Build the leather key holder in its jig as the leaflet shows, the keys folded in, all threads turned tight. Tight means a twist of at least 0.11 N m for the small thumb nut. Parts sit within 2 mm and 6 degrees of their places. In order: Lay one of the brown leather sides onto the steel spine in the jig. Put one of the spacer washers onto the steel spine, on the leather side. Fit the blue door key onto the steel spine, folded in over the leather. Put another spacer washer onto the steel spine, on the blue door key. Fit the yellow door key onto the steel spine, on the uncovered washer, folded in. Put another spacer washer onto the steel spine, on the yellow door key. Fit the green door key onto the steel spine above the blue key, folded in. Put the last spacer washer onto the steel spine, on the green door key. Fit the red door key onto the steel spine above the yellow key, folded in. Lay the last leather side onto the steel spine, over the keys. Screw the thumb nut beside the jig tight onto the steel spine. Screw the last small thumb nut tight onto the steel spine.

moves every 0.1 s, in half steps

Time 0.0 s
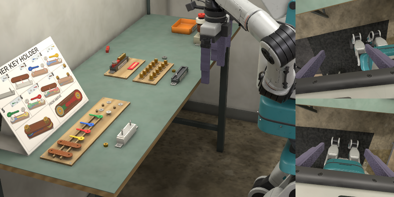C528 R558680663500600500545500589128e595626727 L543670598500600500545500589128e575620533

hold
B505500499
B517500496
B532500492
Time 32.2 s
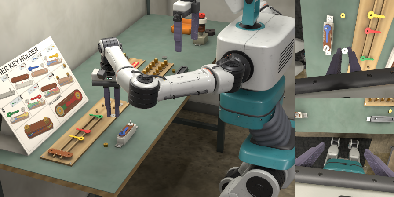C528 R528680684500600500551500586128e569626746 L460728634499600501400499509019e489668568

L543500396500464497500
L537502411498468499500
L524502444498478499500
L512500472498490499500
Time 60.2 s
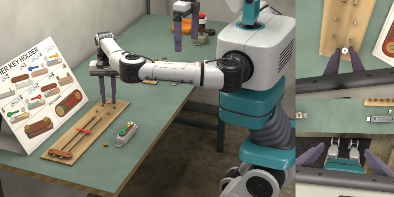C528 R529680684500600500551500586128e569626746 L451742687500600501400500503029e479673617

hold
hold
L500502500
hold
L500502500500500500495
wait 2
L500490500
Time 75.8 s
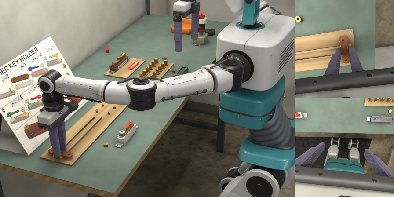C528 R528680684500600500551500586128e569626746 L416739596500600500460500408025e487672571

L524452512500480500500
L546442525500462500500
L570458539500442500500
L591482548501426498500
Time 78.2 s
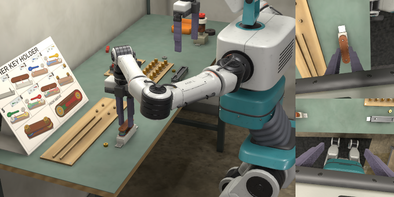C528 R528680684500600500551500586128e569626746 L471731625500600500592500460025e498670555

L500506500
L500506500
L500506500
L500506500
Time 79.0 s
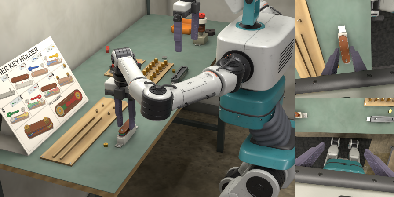C528 R528680684500600500551500586128e569626746 L471733625500600500592500460035e498671555

hold
hold
hold
L500492500
L497482498500502500500
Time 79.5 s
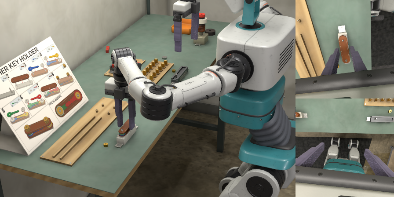C528 R528680684500600500551500586128e569626746 L471732625500600500591500460035e498670555

L487480491500514500500
L472484481500530500492
L447492461500554500500
L430498446500572500500
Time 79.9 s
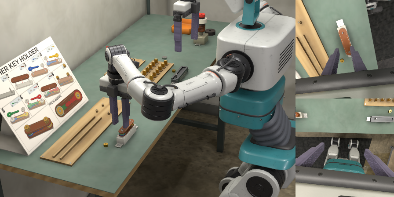C528 R529680684500600500551500586128e569626746 L465729620500600500579500439034e499670554

L433508449500570500500
L448516459499556502500
L470534477499534502500
L489546492499514502500
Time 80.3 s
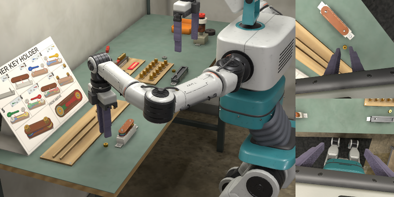C528 R529680684500600500551500586128e569626746 L453733611501600500548500412027e499672553

L498540499
L500524500
hold
hold
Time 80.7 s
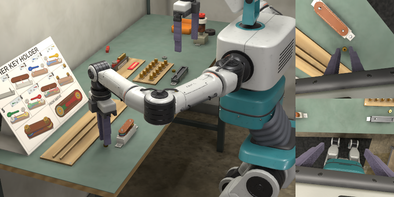C528 R528680684500600500551500586128e569626746 L453739611500600500547500412027e500673552

hold
L499502502
L500504500
L500510500
L500514500
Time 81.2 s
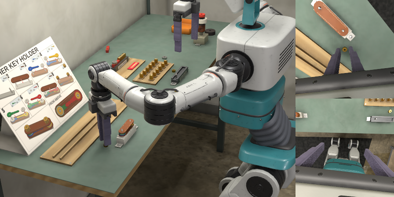C528 R528680684500600500551500586128e569626746 L453740611500600500547500412027e500673552

L500516500
L500516500
L500512500
L500506500
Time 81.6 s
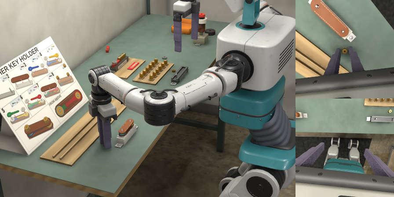C528 R528680684500600500551500586128e569626746 L453743611500600500547500412027e500674552

hold
hold
L500500500502500501473
hold
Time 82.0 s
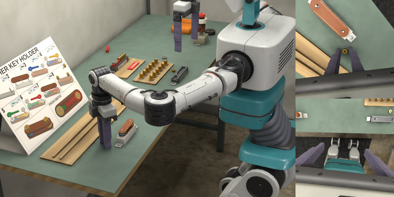C528 R528680684500600500551500586128e569626746 L453743611499600500547501412027e500674552

hold
hold
hold
hold
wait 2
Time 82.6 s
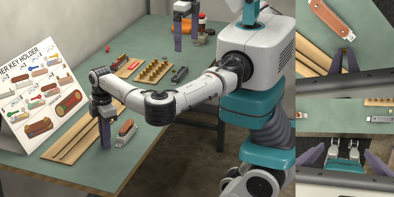C528 R528680684500600500551500586128e569626746 L453743611499600500547501412015e500674552

L500492500
L502480501498498499500
L508458503500488500500
L513440506500472500500e502482501
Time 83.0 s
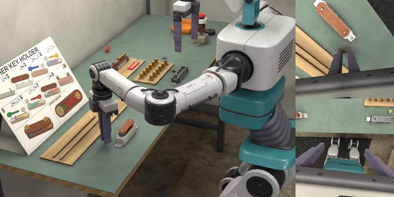C528 R528680684500600500551500586128e569626746 L454737612499600500553501415015e500673552

L523440509500450500500
L534452514501430498500
L542472517501418498500
L542488517498412499500
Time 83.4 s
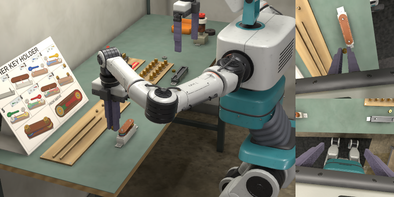C528 R529680684500600500551500586128e569625746 L462728615499600500589501455015e501671551

L539498515498420499500
L531500514501436498500
L519502508501460498500
L509502504501480498500
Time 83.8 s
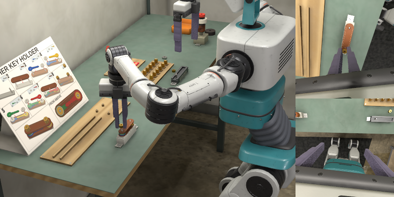C528 R529680684500600500551500586128e569625746 L467728617500600500600500494015e501671551

hold
L500500500500498500500
hold
L500500500
hold
L500504500
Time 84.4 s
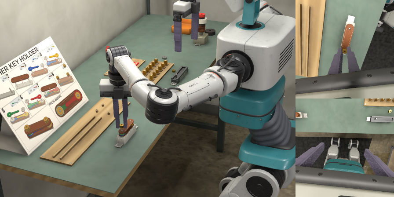C528 R528680684500600500551500586128e569625746 L468728617500600500600500496015e501671551

L500508500
L500510500
L500510500
L500508500
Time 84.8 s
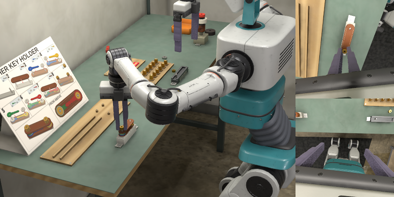C528 R528680684500600500551500586128e569625746 L468730617500600500600500496015e501671551

L500506500
L500506500
L500506500
L500506500
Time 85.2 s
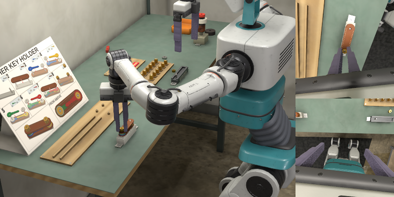C528 R528680684500600500551500586128e569625746 L468731617500600500600500496015e501672551

hold
hold
L500504500500546500500
L500504500500592500500
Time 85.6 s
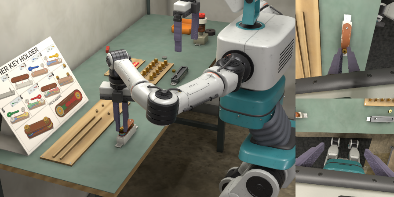C528 R529680684500600500551500586128e569625746 L468731617500600500596500473015e502672550

L500504500500608500500e502496501
L500504500500610500500
L500504500500610500500
L500504500500610500500
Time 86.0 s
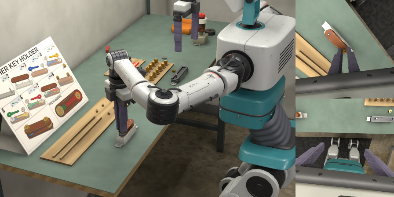C528 R529680684500600500551500586128e569626746 L468731617500600500546501411015e502672550

L500504500500610500500
L501504498500612500500
L501504498500612500500
L501502498499610502500e502496501
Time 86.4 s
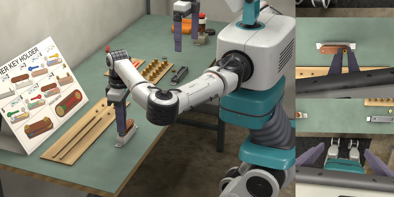C528 R529680684500600500551500586128e569626746 L468731617500600501464500407015e502672550

L501502498497610500500
L501504498498610499500
L500502500498608499500
L500502500500608500500
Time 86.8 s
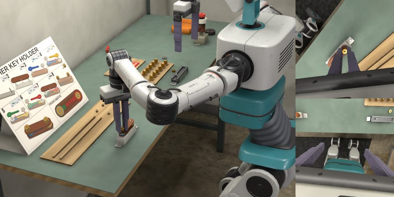C528 R529680684500600500551500586128e569625746 L468731617500600500407500463015e501672551

L500502500500610500500
L498502499500610500500
L498502499500610500500e503496500
L498502499500608500500
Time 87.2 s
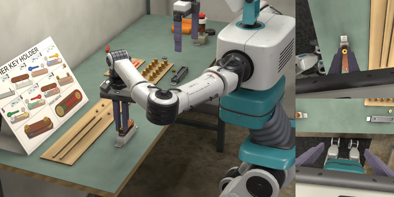C528 R529680684500600500551500586128e569625746 L468731617500600500410500544015e502672550

L500502500500608500500
L500502500500610500500
L500502500500610500500
L500502500500608500500
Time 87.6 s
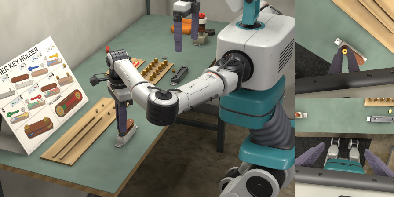C528 R529680684500600500551500586128e569625746 L468732617500600500472500596015e502672550

L500502500500608500500
L500502500500610500500e503496500
L500502500500610500500
L500502500500602500500
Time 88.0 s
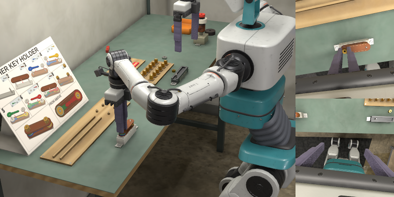C528 R529680684500600500551500586128e569625746 L468732617500600500543500590015e502672550

L500502500500562500500
L500502500500522500500
hold
hold
L500502500500498500510
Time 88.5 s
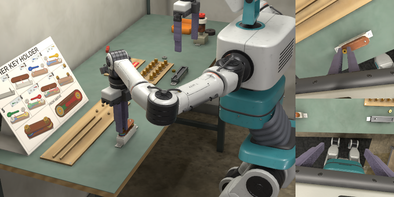C528 R529680684500600500551500586128e569625746 L468732617500600500567500574015e502672551

L500502500500498500508
hold
hold
L500500500500492500500
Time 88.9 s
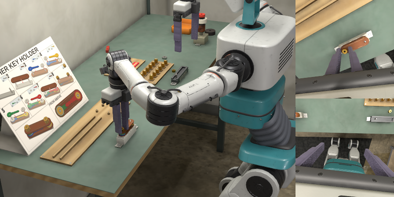C528 R529680684500600500551500586128e569625746 L468732617500600500566500575023e502672551

L500498500500458500500
L499496502500420500500
L500498500500402500500
L500500500500398500500
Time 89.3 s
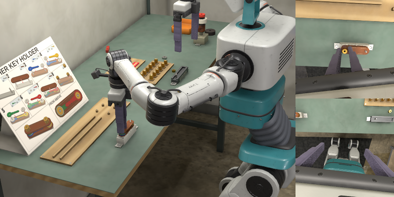C528 R528680684500600500551500586128e569625746 L468731617500600500512500599023e501672551

L500500500500398500500e503494500
L500500500500400500500
L499498502500400500500
L500500500500398500500
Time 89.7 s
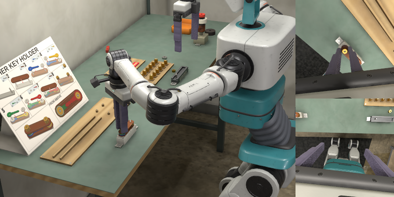C528 R528680684500600500551500586128e569625746 L468731617500600500439500580023e501672551

L500500500500398500500
L500500500500398500500
L500500500500398500500
L500500500500400500500
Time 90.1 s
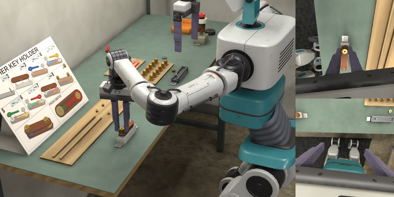C528 R528680684500600500551500586128e569625746 L468731617500600500401500514023e501672551

L500500500500400500500e504494498
L500500500500398500500
L500500500500398500500
L500502500500400500500
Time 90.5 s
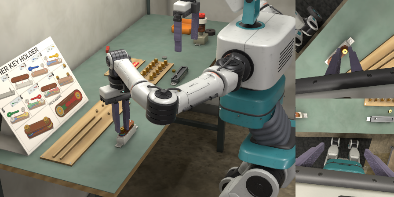C528 R528680684500600500551500586128e569625746 L468731617500600500419500441023e501672551

L500500500500398500500
L500500500500398500500
L500500500500400500500
L500500500500400500500
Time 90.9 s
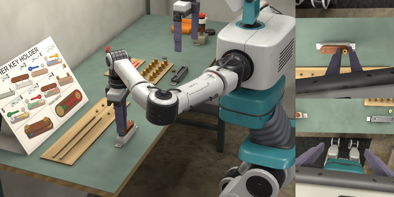C528 R528680684500600500551500586128e569625746 L468731617500600500473500404023e501672551

L500500500500398500500e503494500
L500500500500398500500
L500500500500398500500
L500500500500400500500
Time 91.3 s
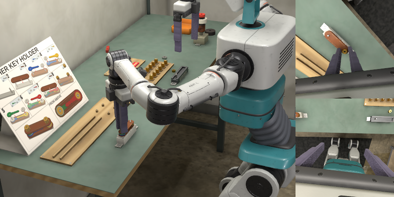C528 R528680684500600500551500586128e569625746 L468731617500600501557500418023e502672550

L500500500500400500500
L500500500498398499500
L500500500498398499500
L500500500500406500477
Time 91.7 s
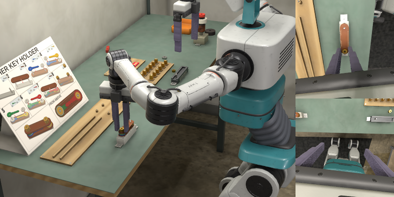C528 R528680684500600500551500586128e569625746 L468731617500600500598500480023e501672551

L500500500500442500500
L500500500500480500500
hold
hold
hold
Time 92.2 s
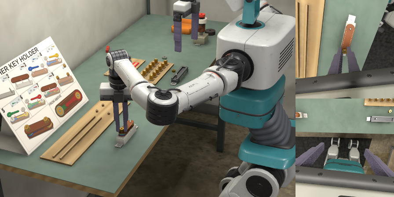C528 R528680684500600500551500586128e569625746 L468731617500600500600500497015e501672551

L500500500500508500500
Re501500498 L500500500500546500500e501492498
L500500500500586500500
L500500500500606500500
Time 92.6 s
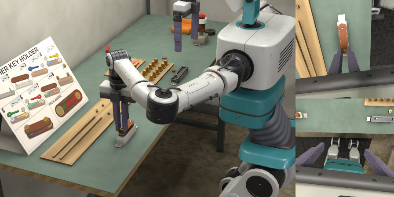C528 R529680684500600500551500586128e569625746 L468731617500600500589500454015e502671551

L500500500500610500500
L500500500500608500500
L500500500500608500500
L500500500500610500500
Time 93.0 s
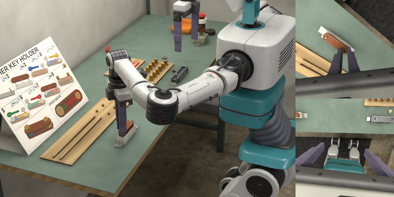C528 R528680684500600500551500586128e569625746 L468731617500600500536500407015e501672551

L500500500500610500500
L500500500500608500500
L500500500500608500500e503496500
L500500500500610500500
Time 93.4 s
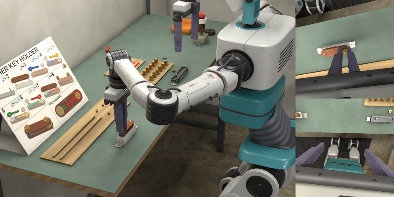C528 R528680684500600500551500586128e569625746 L468731617500600500446500416015e501672551

L500500500500610500500
L500500500500608500500
L500500500500608500500
L500500500500610500500
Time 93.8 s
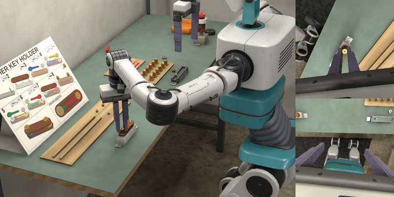C528 R529680684500600500551500586128e569625746 L468731617500600500402500483015e501672551

L500500500500610500500e503496500
L500500500500608500500
L500500500500608500500
L500500500500610500500
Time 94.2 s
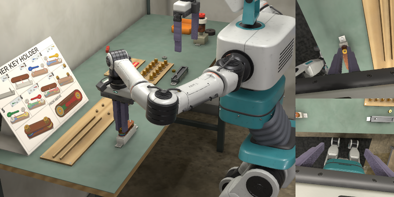C528 R529680684500600500551500586128e569625746 L468731617500600500421500561015e501672551

L500500500500610500500
L500500500500608500500
L500500500500608500500
L500500500500610500500e503496500
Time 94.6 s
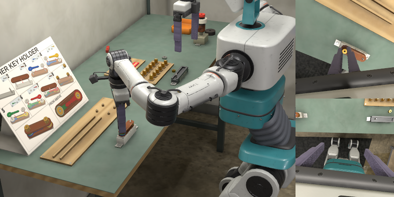C528 R528680684500600500551500586128e569625746 L468731617500600500492500600015e501673551

L500500500500610500500
L500500500500608500500
L500500500500602500500
L500500500500564500500
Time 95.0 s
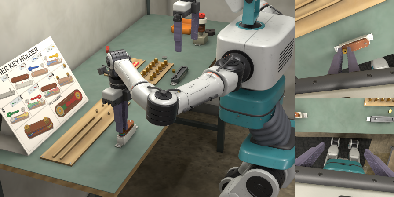C528 R528680684500600500551500586128e569625746 L468732617500600500563500578015e501672551

hold
hold
L500500500500500500500
L500500500500500500510
L500500500500500500508
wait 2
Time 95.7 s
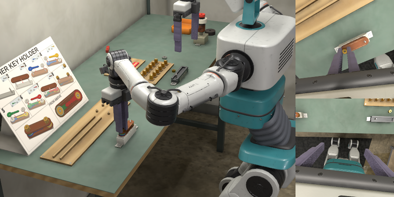C528 R528680684500600500551500586128e569625746 L468732617500600500566500575016e501672551

hold
hold
L500500500500492500500
L500500500500454500500
